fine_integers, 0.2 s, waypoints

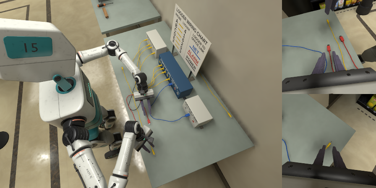R 365 -381 92, 21 -34 -92, -86 -52 0, 29. L 434 -154 54, -9 -61 -79, -99 14 0, 29. Base. Camera 334 -481 973, 11 46 -88, 94 -34 -7
36529,-38145,9190,25234,-14237,5210,2873,43357,-15395,5354,16869,-19483,5780,2873,0,0,0

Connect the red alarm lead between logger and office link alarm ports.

36551,-38136,9199,25238,-14229,5201,2873,43151,-16508,5054,16883,-19482,5785,2873,12,-1,1
